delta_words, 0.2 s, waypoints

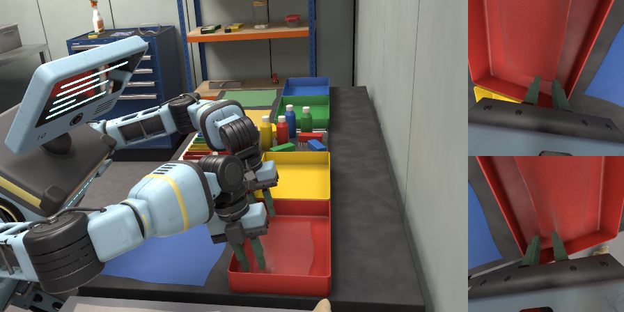R -8 576 786, 24 97 -4, 95 -24 -18, 24. L 27 578 987, 23 97 -4, -96 23 18, 24. Base. Camera 618, -3 39 92, 100 8 0

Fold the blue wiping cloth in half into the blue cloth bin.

R left 4 up 25 away 1 tipleft 3 L left 4 up 24 tipaway 1 tipleft 3 B500500500
